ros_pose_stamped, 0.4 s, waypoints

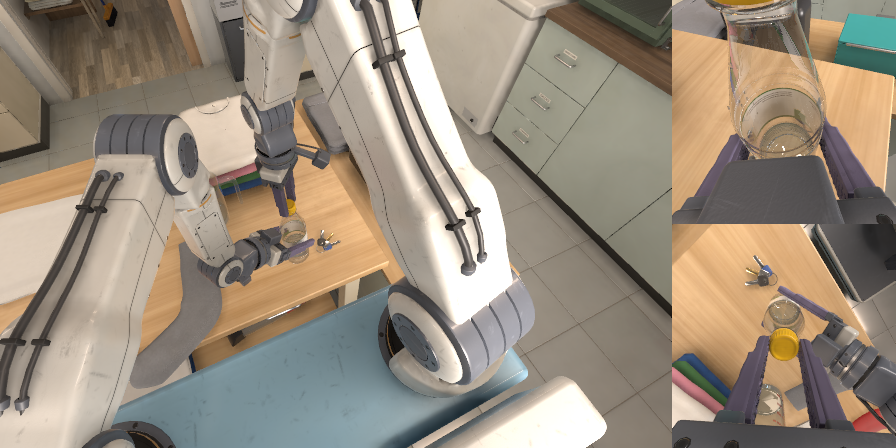R 661 -119 1079, 0 -1 -100, -74 67 0, 30. L 667 -134 935, 35 -74 -57, -90 -44 0, 59. Camera 224 -30 1661, 50 -23 -83, -42 -91 0
right_pose: {position: {x: 0.6612, y: -0.1191, z: 1.0790}, orientation: {x: 0.405, y: -0.914, z: 0.003, w: 0.002}}
right_gripper: {position: 0.0304}
left_pose: {position: {x: 0.6672, y: -0.1340, z: 0.9347}, orientation: {x: 0.752, y: -0.470, z: 0.390, w: 0.247}}
left_gripper: {position: 0.0588}

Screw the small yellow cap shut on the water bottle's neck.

right_pose: {position: {x: 0.6612, y: -0.1193, z: 1.0756}, orientation: {x: -0.050, y: -0.999, z: 0.001, w: 0.001}}
right_gripper: {position: 0.0000}
left_pose: {position: {x: 0.6671, y: -0.1336, z: 0.9351}, orientation: {x: 0.753, y: -0.469, z: 0.390, w: 0.248}}
left_gripper: {position: 0.0557}
